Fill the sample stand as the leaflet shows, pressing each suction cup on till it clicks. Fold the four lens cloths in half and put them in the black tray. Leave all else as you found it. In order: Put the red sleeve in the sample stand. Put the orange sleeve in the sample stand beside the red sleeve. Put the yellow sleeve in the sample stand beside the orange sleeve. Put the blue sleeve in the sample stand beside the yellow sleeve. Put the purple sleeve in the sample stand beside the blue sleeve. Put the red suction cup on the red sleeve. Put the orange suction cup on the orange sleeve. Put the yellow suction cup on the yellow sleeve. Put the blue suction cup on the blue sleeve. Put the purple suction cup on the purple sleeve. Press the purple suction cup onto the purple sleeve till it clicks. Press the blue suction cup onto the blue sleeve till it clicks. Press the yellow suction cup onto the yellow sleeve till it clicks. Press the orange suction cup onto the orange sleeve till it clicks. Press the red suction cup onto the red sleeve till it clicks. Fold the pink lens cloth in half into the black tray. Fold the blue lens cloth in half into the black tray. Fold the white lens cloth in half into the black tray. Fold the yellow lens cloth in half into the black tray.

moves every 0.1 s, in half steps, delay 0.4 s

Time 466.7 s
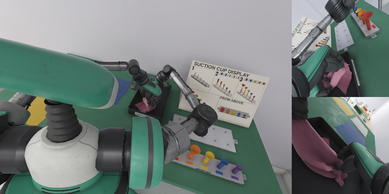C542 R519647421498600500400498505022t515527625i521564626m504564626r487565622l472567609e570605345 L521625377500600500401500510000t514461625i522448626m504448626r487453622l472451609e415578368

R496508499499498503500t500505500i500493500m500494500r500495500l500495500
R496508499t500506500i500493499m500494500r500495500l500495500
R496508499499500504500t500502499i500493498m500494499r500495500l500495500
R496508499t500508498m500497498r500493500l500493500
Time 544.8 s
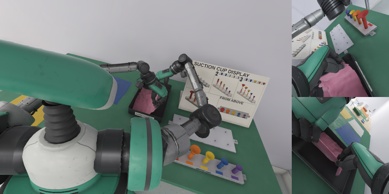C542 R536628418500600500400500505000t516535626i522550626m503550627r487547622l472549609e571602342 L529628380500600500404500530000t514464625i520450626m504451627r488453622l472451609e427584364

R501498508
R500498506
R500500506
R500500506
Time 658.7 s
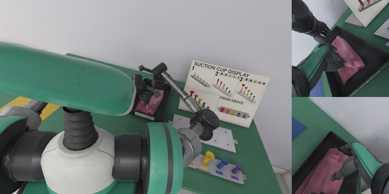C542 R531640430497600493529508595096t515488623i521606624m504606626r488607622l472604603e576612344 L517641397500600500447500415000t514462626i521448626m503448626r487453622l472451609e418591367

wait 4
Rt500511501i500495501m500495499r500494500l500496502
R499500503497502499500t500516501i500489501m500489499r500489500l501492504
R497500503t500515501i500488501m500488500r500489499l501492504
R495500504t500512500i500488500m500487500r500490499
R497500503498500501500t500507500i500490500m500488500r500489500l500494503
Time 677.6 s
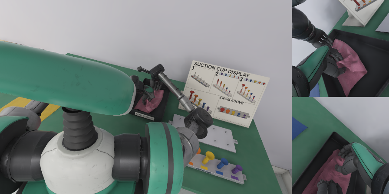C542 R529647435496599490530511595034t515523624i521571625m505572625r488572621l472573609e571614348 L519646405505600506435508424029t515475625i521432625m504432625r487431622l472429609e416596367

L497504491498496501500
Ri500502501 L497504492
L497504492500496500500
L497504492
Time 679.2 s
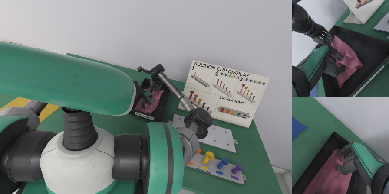C542 R529647435496599490530511595033t515523624i521570625m504570625r488572621l472573609e571614348 L516648399504600506443507418024t515470623i521432625m504431625r487431622l472429609e414596367

Lt501513502
Ri500505501m500504501 Lt501513502
Lt501514501
Lt501514501
Lt501514501
Ri500506501
Rm500504501 Lt501513502
L500500500t501513502
L499500498
L501500496498500501500t501512501
Ri500506501 L501494497496500501500t501507500
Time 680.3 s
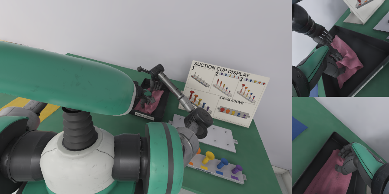C542 R529647435496599489530511595033t515523624i521570625m504571625r488572621l472573609e571614348 L516648399504600506443507418027t515474624i521432625m504431625r487431622l472429609e414596367

L503488501t501504500
Ri501506501 L501484504497500503500t500498500i500501500r501502500l500502500
L499482503497500503500t500488498i500503499m500502499r501506500l500506500
L494478502497500503500t499493499i499500500m500500499r501500500l501500500
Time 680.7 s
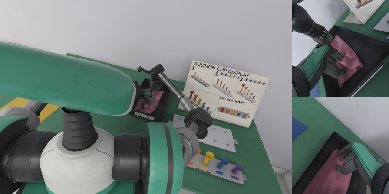C542 R529647435496599489530511595034t515523624i521571625m504572625r488572621l472573609e571614348 L516647398504600505443506418035t515482625i521432625m504431625r487431622l472429609e414596367

Ri500504500m500501500 L489476500t499495499i500501500m500501500r500500499l501500500
Rm500501501 L485476499496500501500t500495499i500502500m500501500r500503500l500503500
Rm500500501 L483474500t500499500i501500500m500499501r499500500l499500500
Ri500502500m500501500r500498500l500499500 L483474500499500503500t500499500i500498500r500497500l500497500
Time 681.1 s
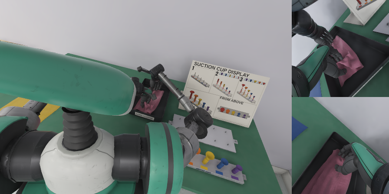C542 R529647435496599490530511595035t515523624i521572626m504573625r488572621l472573609e571614348 L516644398502600503443503418030t516478625i521433625m504432625r488434622l472432609e415595367

Rt500504500i500497500m500499500r500495500l500496500 L487478498499500503500m500499500r500496500
Rt501509499i500494499m500498499 L491486499
Rt501511498i500493499m500497499 L496492499498500501500
Rt500507499m500497500r500498500l500498500 L497496499
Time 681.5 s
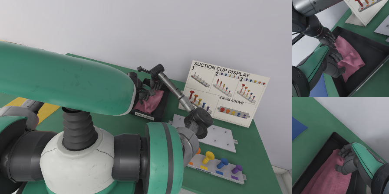C542 R529647435496599490530511595035t515523624i521573625m504572626r488572621l472573609e571614348 L512638398501600501443501418027t515475624i521434625m504432625r487434622l472432609e413592367

R499506498t500501500r500497500l500497500
Rt499489502i500505501m500503501r500505500l500505500
Ri500507501
R499506498i500507501m500504501
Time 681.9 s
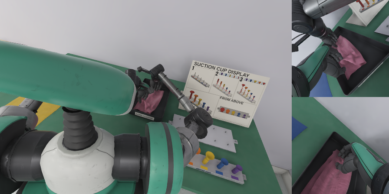C542 R529647435496599489530511595021t516532623i521567624m504570624r488567621l472570609e571614348 L511636398500600500443500418028t515475624i521432625m504432625r488431622l473429609e411591367

Ri500507501m500504501
Ri500506502m500504502
hold
hold
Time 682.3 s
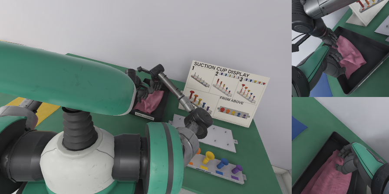C542 R529647435496599489530511595031t515524624i521569625m504570624r488571621l472573609e571614348 L510635398500600500443500418028t515475624i521432625m504432625r488431622l473429609e411591367

Ri501505501
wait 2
R500508500 L501502504
hold
Ri500505500m499502501
hold
R501506502
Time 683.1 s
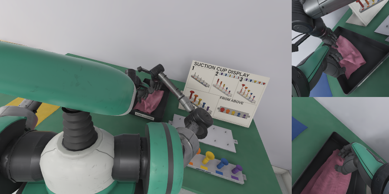C542 R529647435496599490530511595034t515522624i521571626m504572626r488572621l472574609e571614348 L510635397500600500443500418028t515475624i521432625m504432625r488431622l473429609e411591367

Rm500501500
R500508500
Ri501502500 Lt500501500i500499500m500499500r500499500l500499500
L501502504
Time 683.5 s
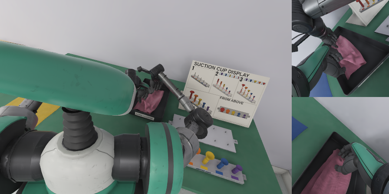C542 R529647435496599490530511595035t515522624i521572625m504572626r488572621l472574609e571614348 L511636398500600500443500418028t515475624i521432625m504432625r488431622l473429609e411591367

R500506500 L505504509
Ri500501501 L510506518500502500500
L514508523
Ri500501501 L513512525500502500500e515500499
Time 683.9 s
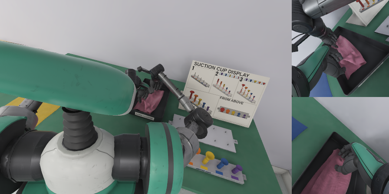C542 R529647435496599490530511595036t515522624i521573625m504572625r488572621l472574609e571614348 L511636398500600500443500418029t515475624i521431625m504431625r488431622l473429609e411591367

Ri500501500m500500501 L512514521500502500500
R499508498 L507514514
Ri500501500 L503520508
L502520506
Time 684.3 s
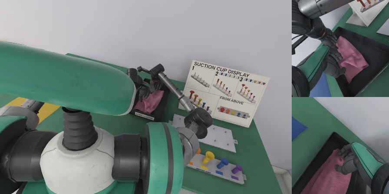C542 R529647435496599490530511595035t515522624i521573626m504572625r488572621l472574609e571614348 L513637401500600500442500418030t515476624i521431625m504431625r488430622l473428609e413592367

R499506498i500500501m501500500 L501520504
L501518502
L500518500
Ri500499500 L500514500
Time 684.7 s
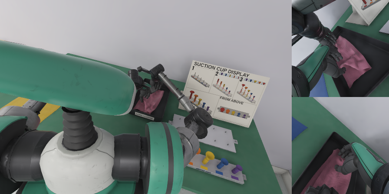C542 R529647435497599490530511595035t515522624i521573625m504572626r488572621l472574609e571614348 L514641404500600500441500419030t515476624i521431625m504431625r488430622l473428609e415593367

Ri500499499 L501508502
Rm499500500
hold
hold
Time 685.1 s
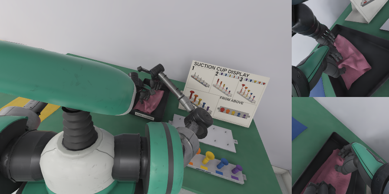C542 R529647435496599490530511595035t515522624i521572626m505572626r488572621l472574609e571614348 L514644404500600500442500419030t515476624i521431625m504431625r488430622l473428609e416595367

hold
R500506500
L499500498
hold
R499506498m500502501
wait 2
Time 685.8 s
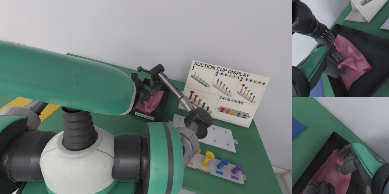C542 R529647435496599490530511595034t515522624i521571625m504571625r488572621l472574609e571614348 L514645404500600500442500419030t515476624i521431625m504431625r488430622l473428609e416595367

Ri500501501 Lt500496500i500504500m500505500r500505500l500505500
hold
Li500505500m500505500r500505500l500505500
Lt500497500i500505500m500505500r500505500l500505500
Lt500497500i500505500m500505500r500505500l500506500
Lt500497500i500505500m500505500r500505500l500506500
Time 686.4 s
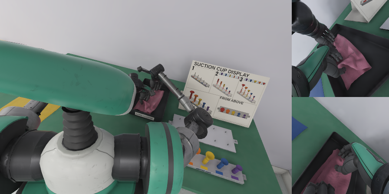C542 R529647435497599490530511595034t515522624i521571625m504571625r488572621l472574609e571614348 L514645404500600500442500419028t515475624i521432625m504432625r488432622l473429609e416595367

Rm500502500 Lt500497500i500505500m500505500r500505500l500506500
Lt499497500i500505500m500505500r500505500l500506500
Lt499496500i500505500m500505500r500505500l500506500
Lt500496500i500505500m500505500r500506500l500506500
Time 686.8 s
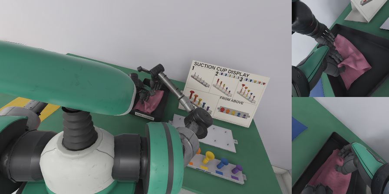C542 R529647435496599490530511595034t515522624i521571626m504571625r488572621l472574609e571614348 L514645404500600500442500419017t515471624i521438625m504439625r488439622l472437610e416595367

Ri500502500 Lt500496500i500506500m500505500r500506500l500506500
Lt500496500i500506499m500505500r500506500
Lt500495500i500506498m500505500
Lt500494500
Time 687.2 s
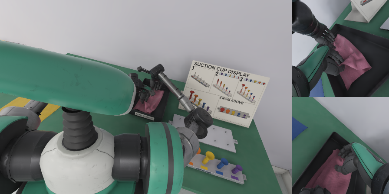C542 R529647435496599490530511595035t515522624i521571626m504572625r488572621l472574609e571614348 L514645404500600500442500419007t515467624i521444626m504445625r488445622l472445610e416595367

Lt500497499i500502499m500502499
Rm501501501 Lt501492498i499505499m501504498
Lt502487496i499508498m501505498
Lt502485495i499509497m501506497
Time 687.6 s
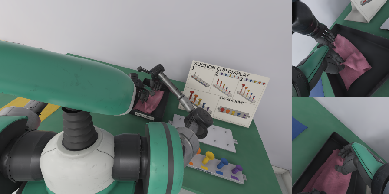C542 R529647435496599490530511595035t515522624i521571625m504572625r488572621l472574609e571614348 L514645404500600500442500419000t515465625i521449626m504450626r488452622l472450610e416595367

Rm500501501
Lt502484495
hold
Rm499501501
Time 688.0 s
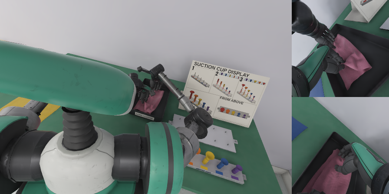C542 R529647435496599490530511595035t515522624i521571625m505572625r488572621l472574609e571614348 L514645404500600500442500419000t514464625i521449626m504451626r488453622l472451610e416595367

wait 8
Rm500501500
hold
Ri501502500
hold
hold
Ri500502501 L500498500
L502494499
L502490499
Rm501501501 L501486497
L499482496
L498482494
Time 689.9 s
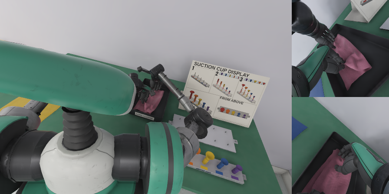C542 R529647435497599490530511595034t515522624i521571625m504571625r488572621l472574609e571614348 L514645404500600500441500419000t514465625i522451625m504452626r488453622l472451610e416595367

Rm500501501 L497482492
L499480490
L499480490
L497482491
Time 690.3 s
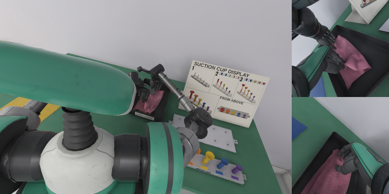C542 R529647435496599490530511595034t515522624i521571625m505571625r488572621l472574609e571614348 L514642404500600500441500419000t514465625i522451625m504452626r488453622l472451610e415594367

Rm499501500 L497486492
L498490494
hold
hold
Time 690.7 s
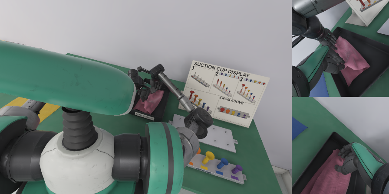C542 R529647435497599490530511595034t515522624i521571626m505571626r488572621l472574609e571614348 L514638402500600500441500419000t514465625i522451625m504452626r488453622l472451610e415592367

hold
Ri500502500
hold
hold
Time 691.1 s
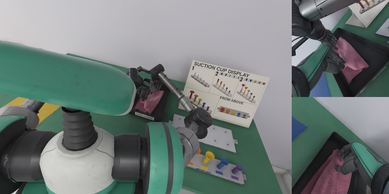C542 R529647435496599490530511595034t515522624i521571625m504571625r488572621l472574609e571614348 L513636400500600500442500419000t514465625i522451625m504452626r488453622l472451610e414591367

hold
Rm500501501 L499500498
L499500496
L497502492e494494500
Rm501501501 L496504489
L495504487
L495502487
L495504485
L495504485
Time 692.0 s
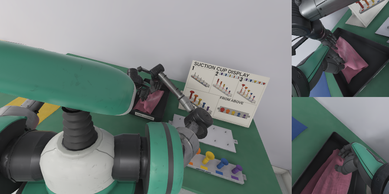C542 R529647435497599490530511595034t515522624i521571625m504571625r488572621l472574609e571614348 L513636399500600500442500419000t514465625i522451625m504452626r488453622l472451610e413591367

Ri500503501m500502500 L495504485
L497504484
Rm499503501 L497506486
Ri500506501 L498508488
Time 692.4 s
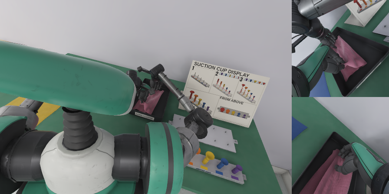C542 R529647435497599490530511595034t515522624i521571625m505571625r488572621l472574609e571614348 L512637397500600500442500419000t514464625i522451625m504451627r488453622l472451610e412591367

Ri500507501m499503501 L497510492
Ri500508501m500504501 L498512494
Ri500509501 L498512494
Rm500505501 L498512494
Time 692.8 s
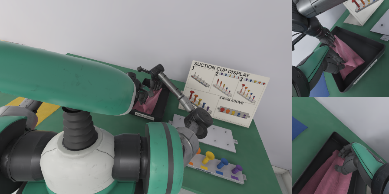C542 R529647435496599489530511595032t515522625i521568625m504570625r488572621l472574609e571614348 L511638394500600500442500419000t514464625i522450625m504449627r488453622l472451610e411591367

Ri500509502 L501510496
Ri501509502 L501510496
Ri501510502 L501510497
Rm500501501 L500510500
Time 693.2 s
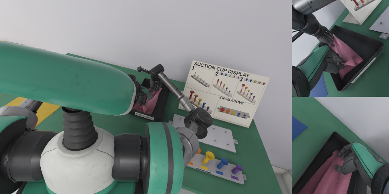C542 R529647435496599489530511595033t515522625i521568625m504570625r488572621l472574609e571614348 L511640393500600500442500419000t514463625i522450626m504448628r488453622l472451610e410593367

Ri501511501m500500501 L501510504
Ri501511501 L502510506
Ri500511501m500499500 L505510507
L505508507
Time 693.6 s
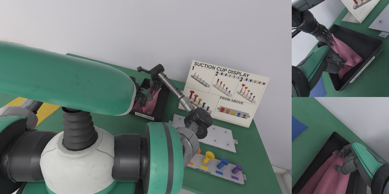C542 R529647435496599489530511595034t515522625i521569625m504574625r488572621l472574609e571614348 L511642393500600500442500419000t514463625i522450626m504448628r488453622l472451610e410594367

Rm500499500 L503508509
L503506509
R503506501 L505504509
Ri501508500m500499499 L505504509
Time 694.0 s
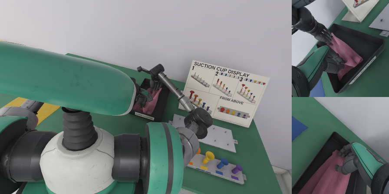C542 R529647435496599489530511595035t515522625i521571626m504573626r488572621l472574609e571614348 L511644394500600500441500419000t514463625i522450626m504449627r488453622l472451610e411595367

L503504509
Ri501506500
Ri500504501 L501500504
Ri500503501
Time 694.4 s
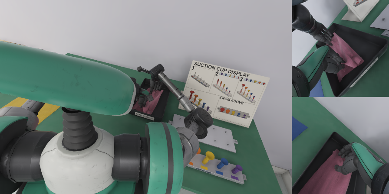C542 R529647435496599490530511595036t515522624i521573626m504572626r488572621l472574609e571614348 L512645395500600500441500419000t514463625i522450626m504450627r488453622l472451610e412595367

Ri500502501
Ri500501500
Ri500501500
Ri500500501
Ri500500501
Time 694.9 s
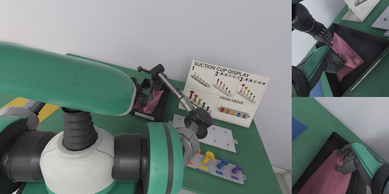C542 R529647435496599490530511595036t515522624i521575626m504571625r488572621l472574609e571614348 L512646396500600500441500419000t514463625i522450626m504450627r488453622l472451610e412596367

Ri500499500
hold
Ri500499500
Ri500498500
hold
Ri500498500
L500502500
L500504500
L500504500
L500504500
hold
L500504500
